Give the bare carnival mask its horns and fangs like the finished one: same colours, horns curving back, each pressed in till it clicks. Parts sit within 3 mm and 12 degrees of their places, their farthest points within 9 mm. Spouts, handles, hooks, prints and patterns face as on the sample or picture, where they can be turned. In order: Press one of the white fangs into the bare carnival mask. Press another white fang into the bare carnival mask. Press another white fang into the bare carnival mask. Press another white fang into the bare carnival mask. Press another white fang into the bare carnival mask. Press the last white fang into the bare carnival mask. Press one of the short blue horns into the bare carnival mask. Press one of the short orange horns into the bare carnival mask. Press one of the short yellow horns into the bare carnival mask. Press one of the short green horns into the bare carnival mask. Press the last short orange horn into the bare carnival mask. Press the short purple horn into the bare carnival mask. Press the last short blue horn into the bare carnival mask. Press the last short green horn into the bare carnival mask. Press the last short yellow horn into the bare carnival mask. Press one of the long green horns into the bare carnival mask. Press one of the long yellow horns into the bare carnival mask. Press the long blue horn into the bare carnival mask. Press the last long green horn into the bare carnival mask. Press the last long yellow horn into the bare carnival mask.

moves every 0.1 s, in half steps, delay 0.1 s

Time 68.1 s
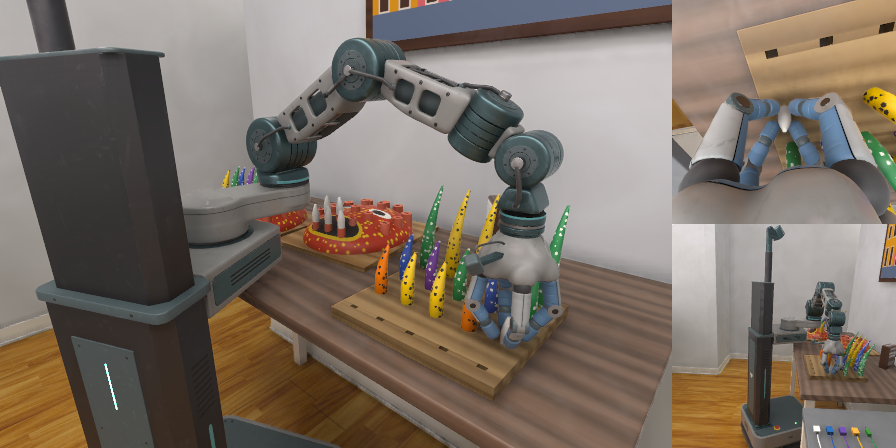C519 R562590382500600500521500598023t500480657i521500658m500522657r478500657e513494426

Rt500505500i494500500m500496500r504500500
Rt500505500i494500500m500496500r504500500
Rt500499500i499500499m500496500r505500500
Rt500504498i493500497m500495498r505500498
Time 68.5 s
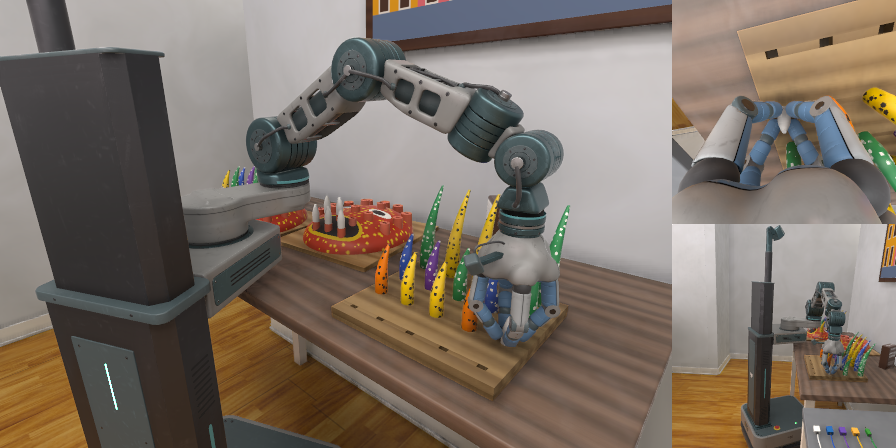C519 R562590382500600500521500598016t500484658i517500659m500519657r482500658e513494426

Rt500513493i480500489m500483491r517500491
Rt500518490i474500484m500477486r523500485
R500486500t500516491
R500464500r522500487
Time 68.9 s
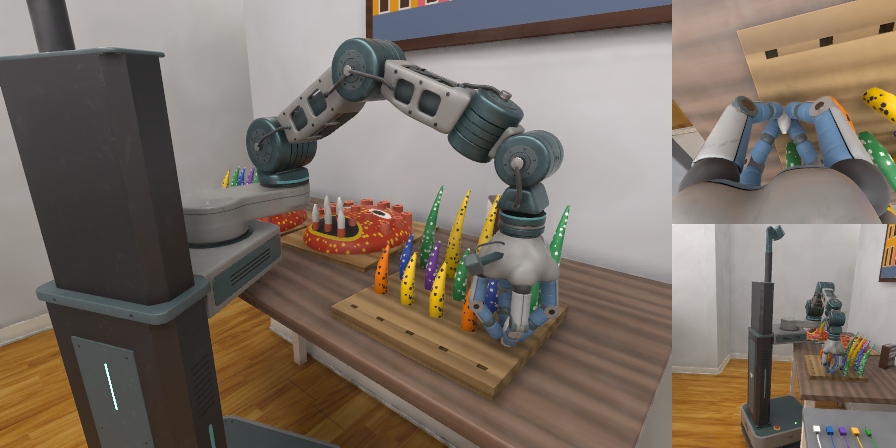C519 R562589382500600500521500598012t500485657i515500657m500517657r484500657e513494426

R500438500i476500485
R499414502
R496404507t500516491i474500484m500477486r523500486
R491408518500498500500t500518489i471500481m500474483r526500483
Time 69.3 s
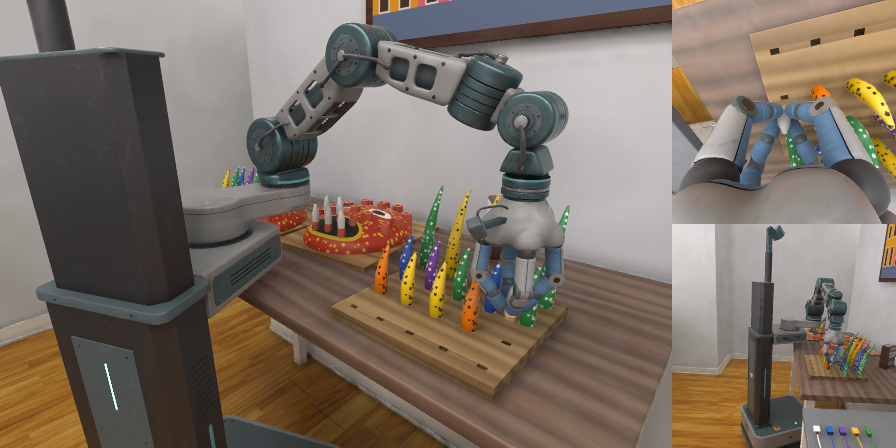C519 R562574383500600500521500598012t500485657i515500657m500517657r484500657e511489428

R483426538t500520488i469500479m500471481r529500481
R469450565502498501500t500521487i467500477m500470479r530500479
R461474586
R457490593t500519489i470500480m500473482r527500482
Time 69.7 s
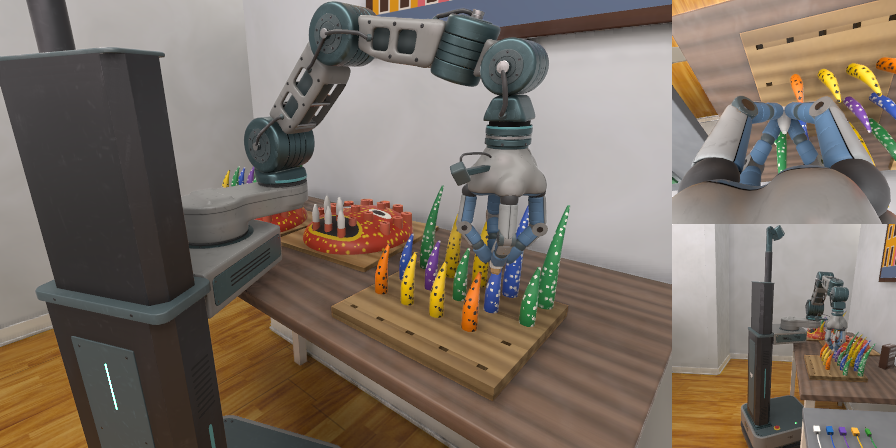C519 R557561393501600500520500598012t500486656i515500657m500516656r484500656e504480436

R456498596499498502500t500521488i467500478m500470480r530500480
R456500596499496502500
R455500598i467500477
R454500595502498501500
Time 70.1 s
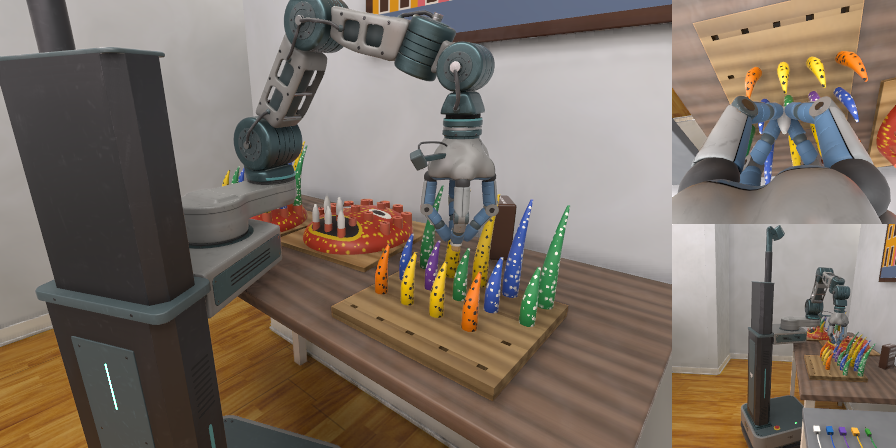C519 R547560414501600499518500598012t500485657i515500657m500516656r484500656e492472452

R456500596502498501500t500518489i470500480m500473482r527500482
R456500596t500520487i467500477m500470479r530500479
R455500598501496503500
R455500598t500518489i470500480m500473482r527500482
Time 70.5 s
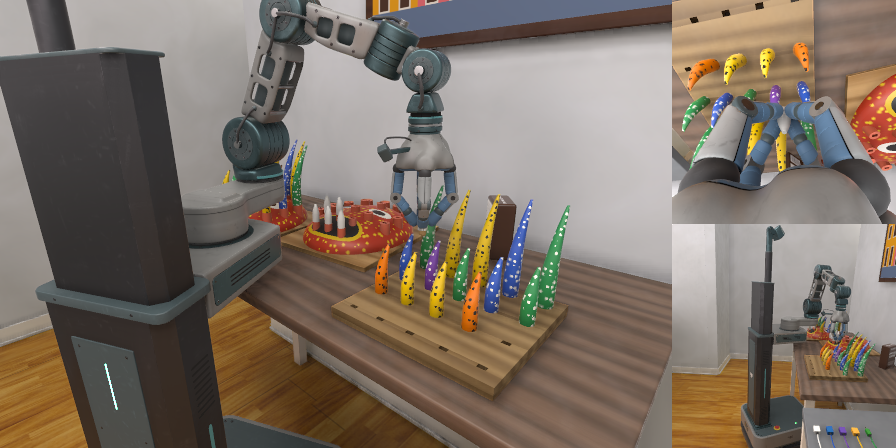C519 R537560435501600500517500599012t500485656i515500657m500516656r484500656e479467464

R456500596t500514492i476500485m501479487r521499487
R456500596500498500500t500515492i474499484m501477486r523499486
R456500596t500514493i476499485m501478487r521499487
R456500596502496501500m501478487
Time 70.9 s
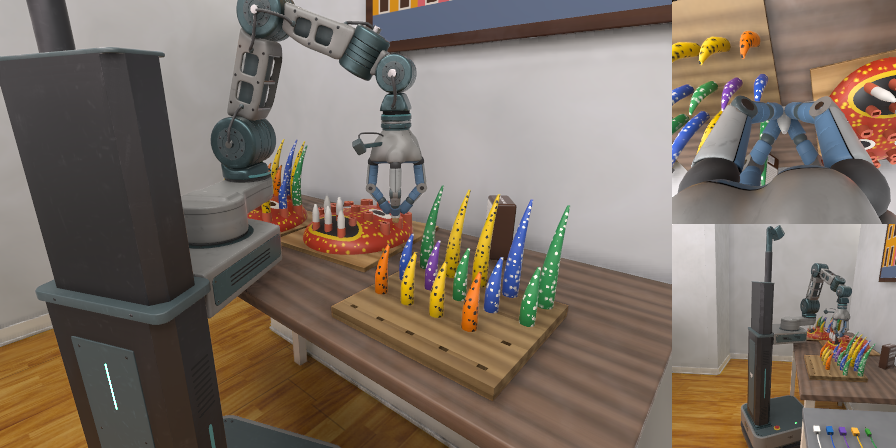C519 R527560456501600499515500599012t500485656i515500657m500516656r484500656e466464475

R456500596t500515492i474499484m501477486r523499486
R456500596i476499485m501478487r522499487
R456502596i474499484m501477486r523499486
R456506596502498501500t500518490i471499481m501474483r526499483
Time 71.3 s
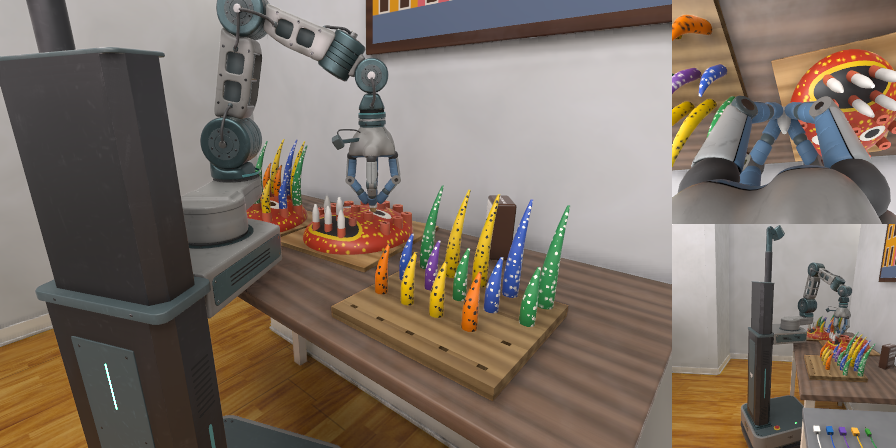C519 R517560477501600500513500599012t500485657i515500657m500516656r484500656e454462481

R461508586t500520489i469499479m501471481r529499481
R466512570t500521488i467499477m501470479r530499479
R476516553504500500500t500520488i467499477m501470479
R486518531t500515492i474499484m501476486r523499486
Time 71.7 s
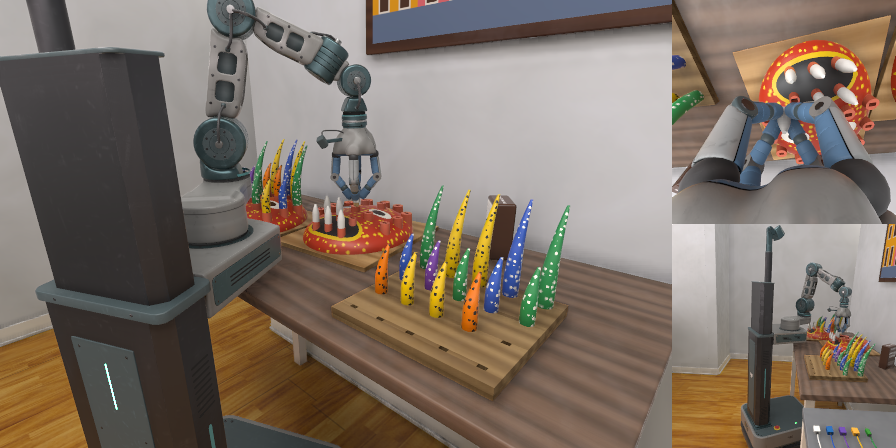C519 R509563495500600500513500599012t500485656i515500657m500516656r484500656e447462484

R493512514t500514492i476499485m501479487r521499487
R497506505t500514493i476499485m501478487r521499488
Ri476499485m501478487r521499488
hold
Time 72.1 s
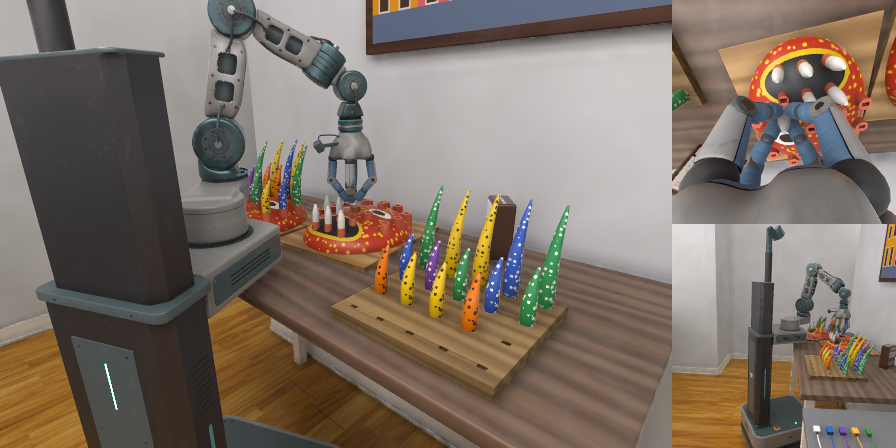C519 R508565498500600502513498599012t500485657i515500657m500516656r484500656e447462485

hold
hold
R501508498i476499485m501478487r522499487
R501518498499500497500
R501522498
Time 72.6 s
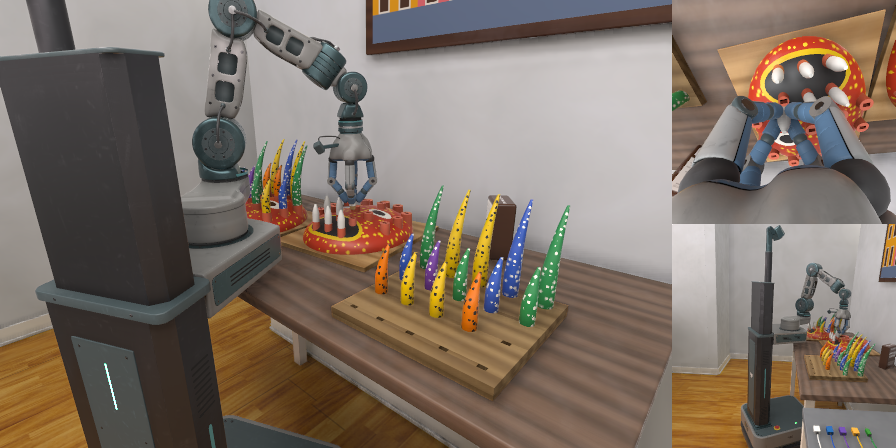C519 R508566498500600502513498599012t500485657i515500657m500516656r484500656e447462485

R500520500499502497500
R500518500i476499485m501478487r522499487
R500516500i476499485m501478487r522499487
R500514500i476499485m501478487r522499487
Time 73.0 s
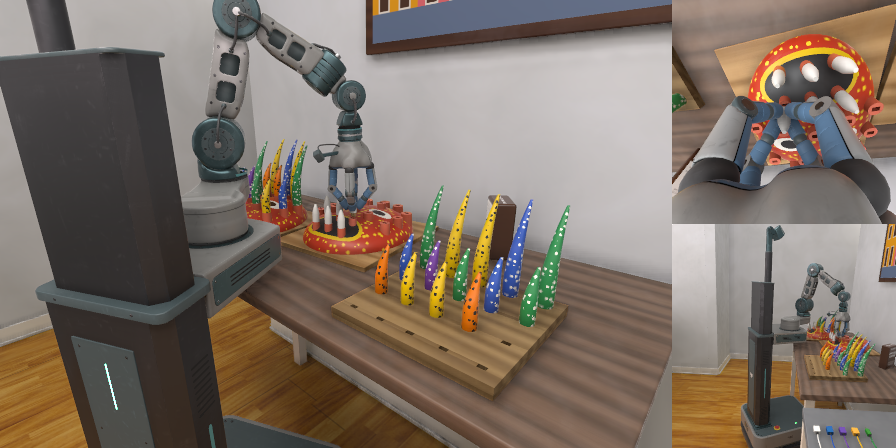C519 R508570497502600501514498599012t500485657i515500657m500516656r484500656e449463486

R500512500i476499485m501478487r522499487
R500516500t500516491i473499482m501475484r525499485
R500522500t500518490i470499480m501472482r527499483
R500528500t500521487i467500477m500470479r530500479
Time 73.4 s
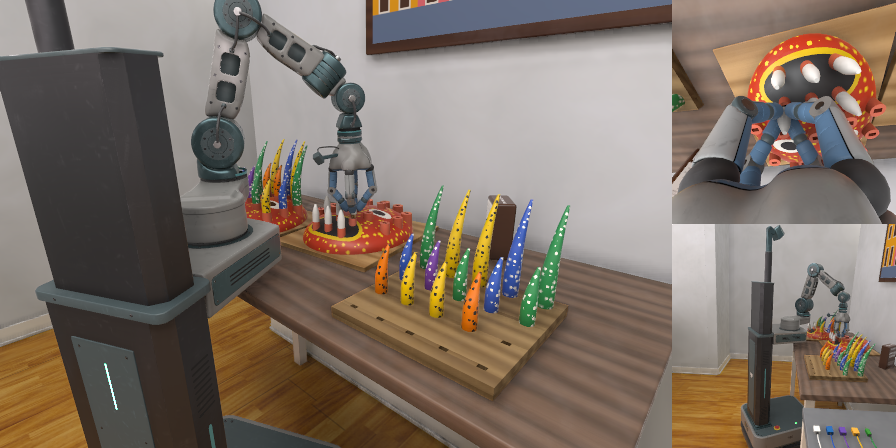C519 R508571497503600502513498599012t500485656i515500657m500516656r484500656e450463486

R500534500m500470480r530500480
R500538500
R500542500
hold
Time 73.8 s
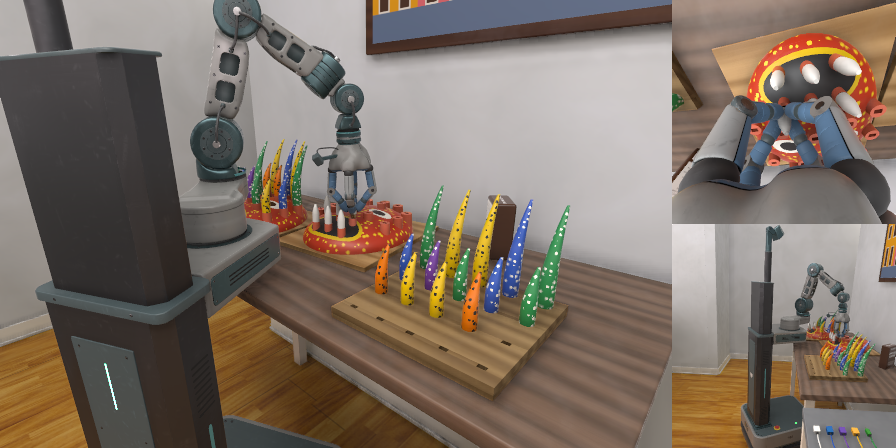C519 R508572498503600502513498599011t500486655i515500657m500516656r485500655e450463486

hold
hold
R502520496
R502502496
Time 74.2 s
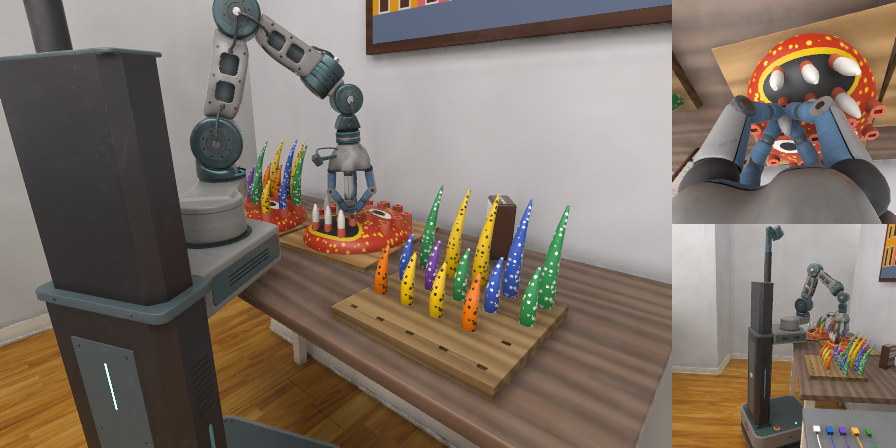C519 R508572498504600502513498599011t500486655i515500657m500516656r485500655e450463486

R501500498501500503500
hold
hold
hold
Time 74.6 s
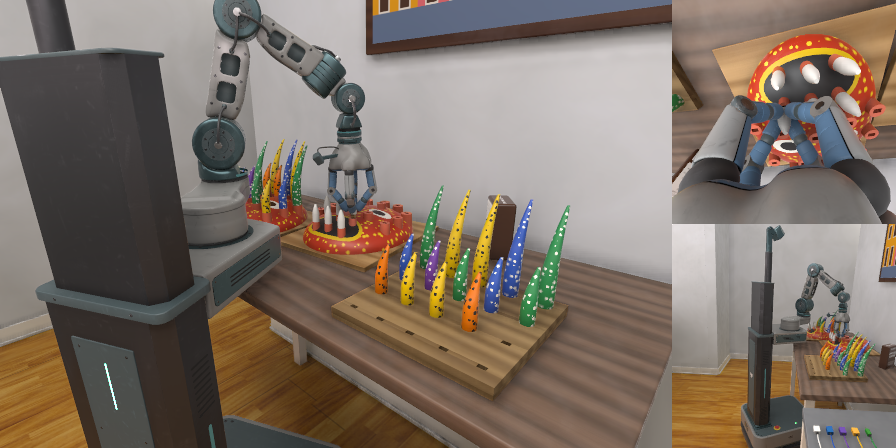C519 R508571497502600502513498599012t500486656i515500657m500516656r484500656e450463486

hold
R500498500
R500496500
R500496500502500501500t500519490i470500481m500473483r527500483
R501498498504502502500t500515493i476500486m500479488r521500488
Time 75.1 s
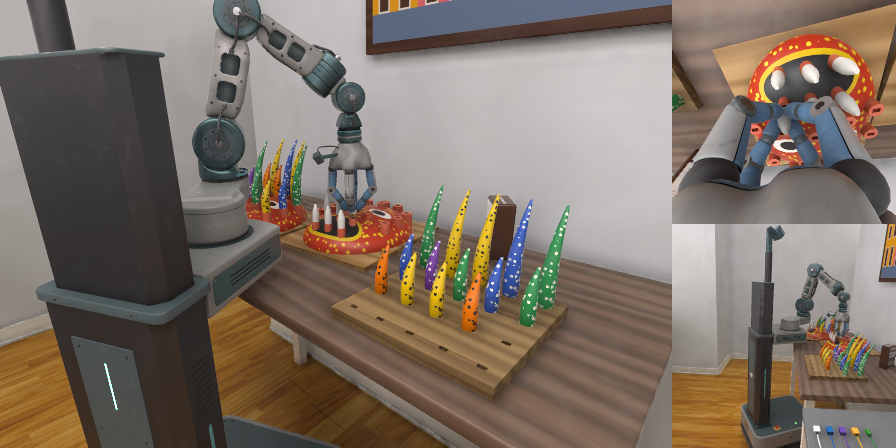C519 R508571497502600502513498599012t500486656i515500657m500516656r484500656e449463485

R501498498
Rt500515492r522500488
hold
hold
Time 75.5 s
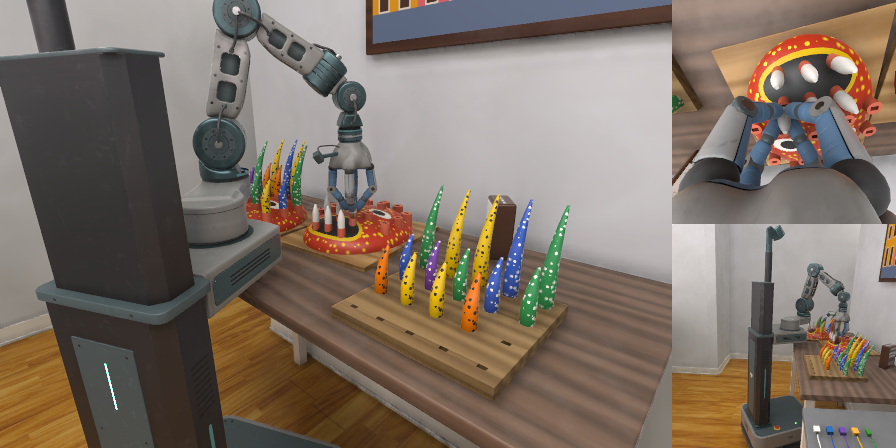C519 R508570497501600503514496599012t500485657i515500657m500517656r484500656e449463485

R500504500
R500508500
R500510500
R500512500
